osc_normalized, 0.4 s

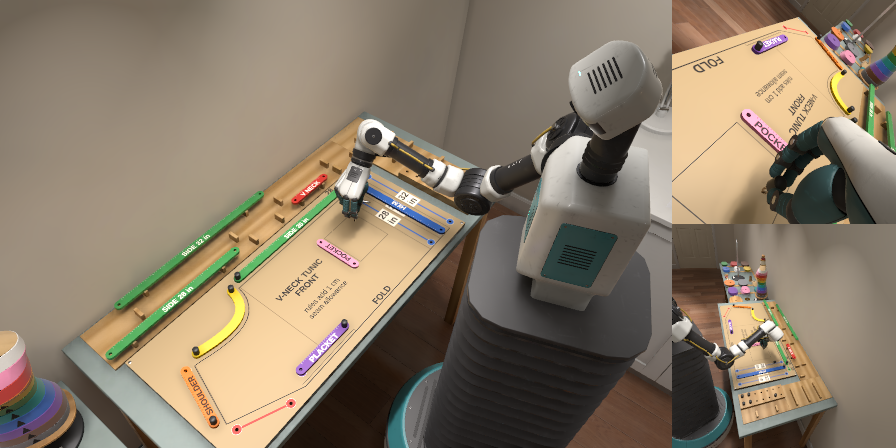R 492 -205 80, 0 4 -100, 18 98 4, 8, tips 15 36 124, 24 59 125, 6 58 125, -10 43 56, -22 42 51. Base. Camera 191 840 1248, 21 -63 -75, -95 -32 0

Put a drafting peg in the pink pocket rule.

[0.366, 0.385, -0.014, 0.005, -0.001, -0.211, 1.00, 0.000, 0.000, 0.000, 0.000, 0.000, 0.000, 0.000, 0.000, 0.000, 0.000, 0.000, 0.000, 0.000, 0.000, 0.000, 0.000, 0.000, 0.000]
